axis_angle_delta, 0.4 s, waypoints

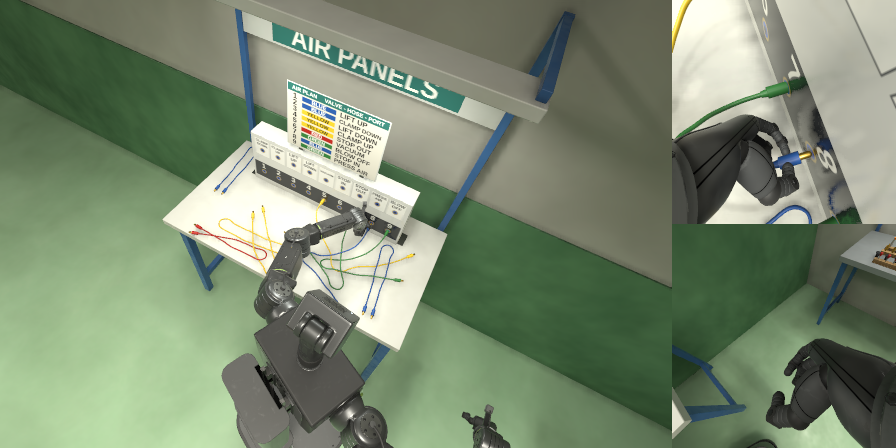R 389 -374 1052, 10 61 -78, 64 -64 -42, 14, tips 14 21 90, 14 58 92, 5 37 62, -8 34 56, -18 33 50. L 679 397 864, 73 -37 -58, 28 -60 75, 4, tips 15 -27 91, 19 -48 93, 6 -38 52, -9 -36 46, -18 -35 42. Base. Camera -123 -183 2212, 41 41 -81, 80 -60 10

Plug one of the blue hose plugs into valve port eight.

right position: 0.0 0.0 0.0; gripper: 1.4; index: 0.0 0.0 0.0; middle: 0.0 0.0 0.0; little: 0.0 0.0 -0.1
left position: -0.2 0.2 0.0; gripper: 0.0; thumb: 0.2 -1.2 -0.7; index: -0.2 1.1 -0.7; middle: 0.0 0.0 0.0; ring: 0.0 0.0 0.0; little: 0.0 0.0 0.0
base: 0.0 0.0 0.0
